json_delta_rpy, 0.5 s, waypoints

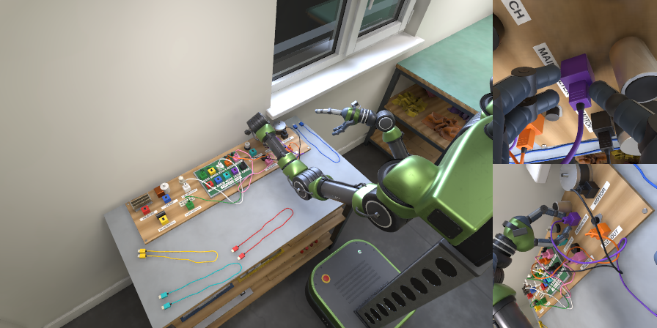R 563 -68 1027, 68 37 -63, -44 -47 -76, 126, tips 0 -75 146, 12 74 146, -12 74 146. L 744 121 857, -9 -28 -96, 89 -45 4, 23, tips 0 20 146, 12 -20 147, -12 -20 147. Base. Camera -43 768 1995, 51 -33 -79, -57 -82 -2

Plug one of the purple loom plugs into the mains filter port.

{"right": {"position": {"x": 1.1, "y": -0.6, "z": -0.7}, "rotation": {"roll": 0.0, "pitch": 0.1, "yaw": 0.0}, "thumb": {"thumb_x": 0.0, "thumb_y": -0.1, "thumb_z": -0.1}, "index": {"index_x": 0.0, "index_y": 0.2, "index_z": -0.1}, "middle": {"middle_x": 0.0, "middle_y": -0.3, "middle_z": -0.3}}, "left": {"position": {"x": 4.6, "y": -2.7, "z": 4.4}, "rotation": {"roll": 0.2, "pitch": 0.2, "yaw": 0.0}, "grip": 0.36, "thumb": {"thumb_x": 0.0, "thumb_y": 22.7, "thumb_z": 1.3}, "index": {"index_x": 0.0, "index_y": 0.1, "index_z": 0.1}, "middle": {"middle_x": 0.0, "middle_y": 0.1, "middle_z": 0.0}}, "base": {"forward": 0.1, "left": -0.1, "turn_left": 0.0}}
